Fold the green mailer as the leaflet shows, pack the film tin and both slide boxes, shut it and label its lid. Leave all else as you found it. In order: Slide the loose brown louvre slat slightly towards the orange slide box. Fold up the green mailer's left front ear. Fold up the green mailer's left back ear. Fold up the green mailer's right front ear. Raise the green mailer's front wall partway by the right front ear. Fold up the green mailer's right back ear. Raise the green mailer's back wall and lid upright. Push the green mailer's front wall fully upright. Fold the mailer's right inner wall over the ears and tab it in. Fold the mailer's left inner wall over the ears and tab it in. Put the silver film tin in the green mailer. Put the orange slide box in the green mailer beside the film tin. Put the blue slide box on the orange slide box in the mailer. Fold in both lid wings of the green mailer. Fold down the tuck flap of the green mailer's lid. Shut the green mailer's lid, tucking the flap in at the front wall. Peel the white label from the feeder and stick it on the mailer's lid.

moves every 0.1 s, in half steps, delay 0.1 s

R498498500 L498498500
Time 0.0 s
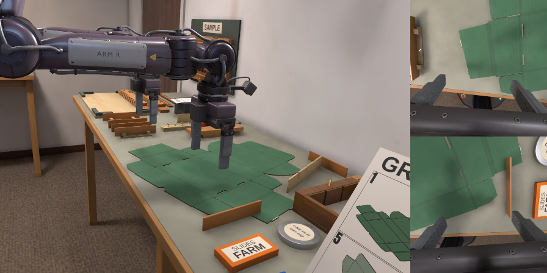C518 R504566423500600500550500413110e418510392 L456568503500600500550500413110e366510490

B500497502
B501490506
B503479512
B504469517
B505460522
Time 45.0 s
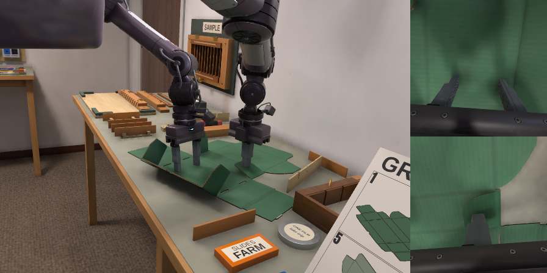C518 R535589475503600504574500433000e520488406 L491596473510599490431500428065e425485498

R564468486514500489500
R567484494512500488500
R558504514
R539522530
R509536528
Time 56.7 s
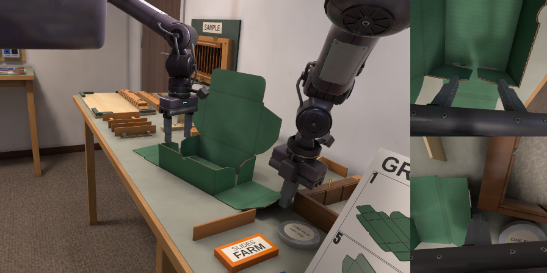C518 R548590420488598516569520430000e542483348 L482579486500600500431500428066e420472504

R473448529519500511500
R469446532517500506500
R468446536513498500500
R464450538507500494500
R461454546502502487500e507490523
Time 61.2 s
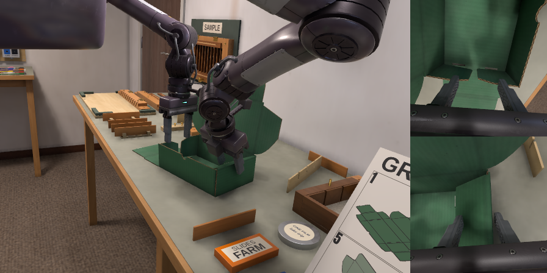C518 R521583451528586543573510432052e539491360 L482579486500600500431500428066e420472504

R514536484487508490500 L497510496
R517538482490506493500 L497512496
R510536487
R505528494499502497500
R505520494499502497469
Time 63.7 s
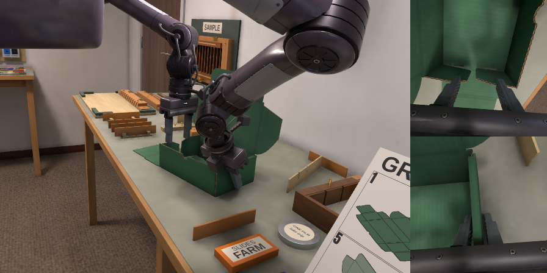C518 R523594448535588534569500428020e537496365 L483579486499600500431499428060e421473503

R503504504
L496512500
L494504499
L491494496
L485472499
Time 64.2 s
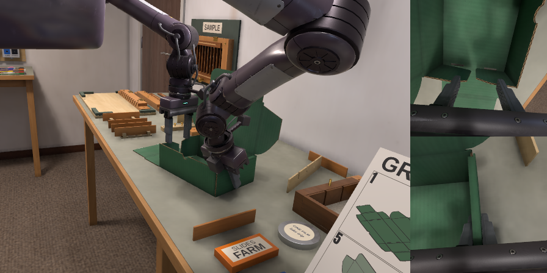C518 R523594448535588533569500428009e537496365 L482579486499600500431499428061e421473503

L484448506501498498460
L476460522503480499460
L470488536504458500460
L465504546504446500500
L465506546504442500460e472502509
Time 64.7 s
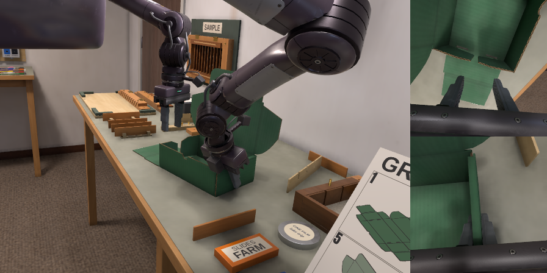C518 R523594448535588533569500428009e537496365 L476572491500600502448502415041e413469506

L468508545506442501466e472504507
L469508543506444501500e478510505
L467512542506444501500e476512504
L467516542506444501500e479512503
L466520539506444501500
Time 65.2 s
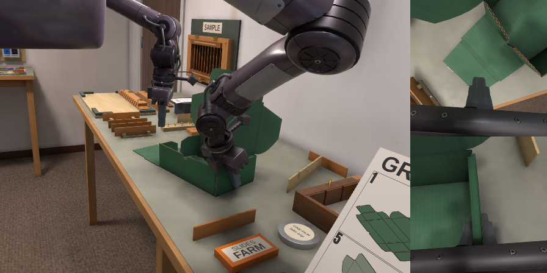C518 R523594448535588533569500428009e537496365 L467574504497600507500507400000e405471508

L467522537507442499500
L469522538507442499500
L469522538504444500500
L470530535504446500500
L472538531506446501500
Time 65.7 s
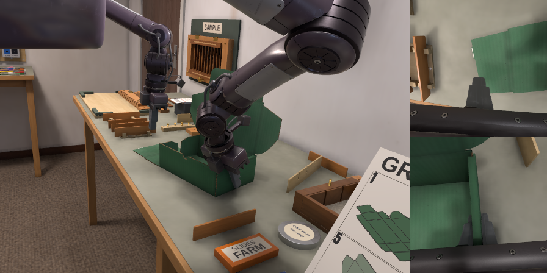C518 R524594448535588533569500428009e537496365 L459581515492599509551512415000e399476509

L480554524504464500500e510526494
L487568514e518528491
L494550504
L498518499
hold
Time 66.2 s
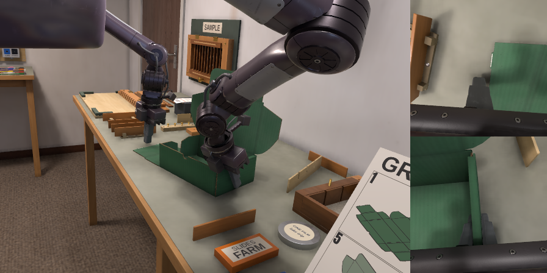C518 R524594448535588533569500428009e537496365 L455594519490599510568514428000e401483507

hold
hold
hold
L499496497
hold
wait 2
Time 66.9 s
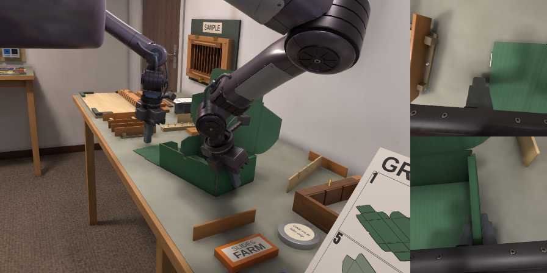C518 R524594448535588533569500428009e537496365 L455594519491599510568514428000e400483507

L504512497
L507522494
L506514492
R499506502 L505502494
R498506504 L507500490
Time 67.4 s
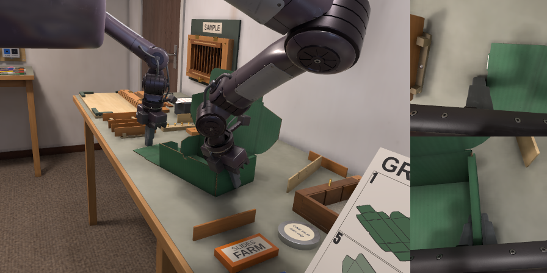C518 R524594448535588533569500428009e537496365 L456596518490599510568514428000e402484506

L511500485
L510496489
L510492489
L509484491498498499500
L508478488499496497500
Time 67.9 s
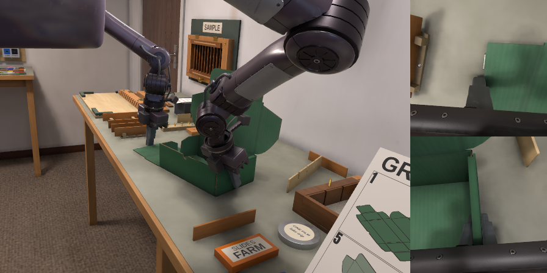C518 R524594448535588533569499428009e537496365 L457595517490599510568515428000e403484506

L509472486
L512468484495500496500
L518462480491502491500
L519460478489502490500
L520464476486500487500
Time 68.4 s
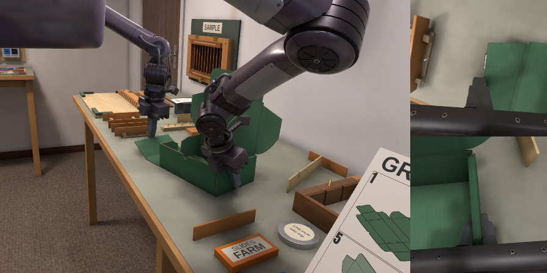C518 R524594448535588533569499428009e537496365 L458587516493599508570511429000e400481508

R498504504 L518474480486500487500
R499504502 L503490495491500491500
L485508513
L476526524
L473540525e496510498
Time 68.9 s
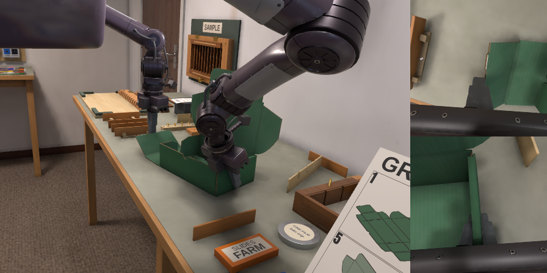C518 R524594448535588533569500428009e537496365 L458585516500600500570501429000e395480509

L482552516e509516495
L493556506
L503536495497500496500
L507510490494500493500
L509492491494500490500
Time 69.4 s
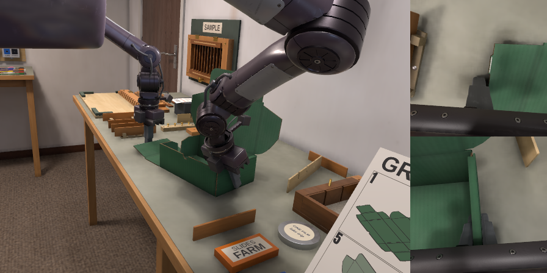C518 R524594448535588533569500428009e537496365 L456596518501600499570498429000e395484507

L510484489492500489500
L513474486487500485500
L517464482485500480500
L520456476484502477500
L524450474484502477500
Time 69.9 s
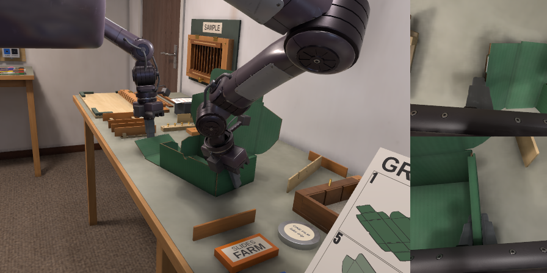C518 R524594448535588533569499428009e537496365 L459590515515598488569481430000e388483508

L527448471487502481500
L531446468492500483500
L534446465499500488500
L538448462506500492500e498482504
L542452458512500497500
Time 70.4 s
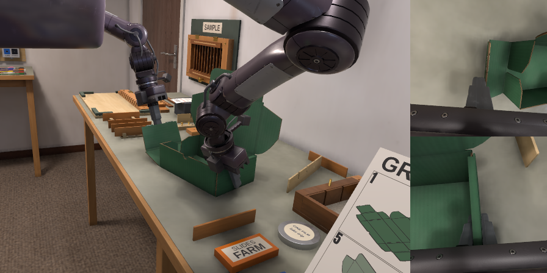C518 R524594448535588533569499428009e537496365 L466576508529594482564466431000e380479508

L545458455519498502500
L551468449524498505500
L553476450526496506500
L533486467518496504500
hold
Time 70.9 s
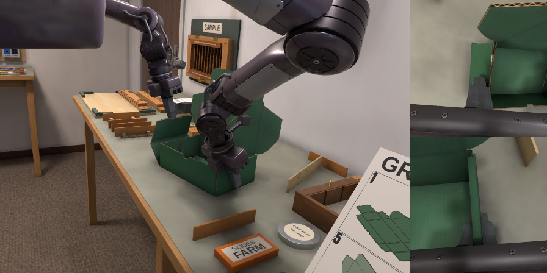C518 R524594448535588533569500427009e537496365 L479567496528596501566482427000e389477509

L501500498
hold
hold
L514498489505502498540
L526498482511502496540
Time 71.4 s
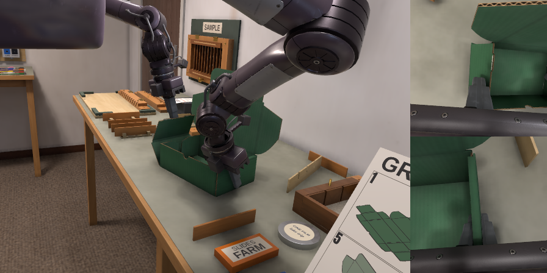C518 R524594448535588533569499427009e537496365 L479566495527596503567483427000e391477509

L526500482512500493540
L518502486511500490540e507504499
L511508490510500487540e498504499
L508516493511500485540
L508524493509502485540
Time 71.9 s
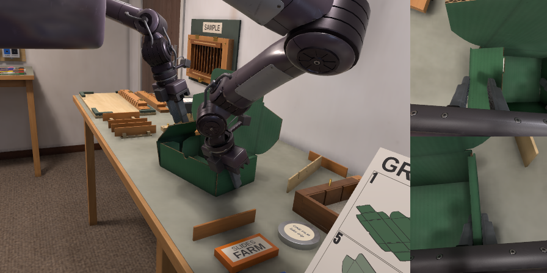C518 R524594448535588533569500427009e537496365 L485567491536593512565485425036e394478509

L508528493508504484532
L503528493507504481500
L497526492506504483500
L494530495503504488500
L495532497
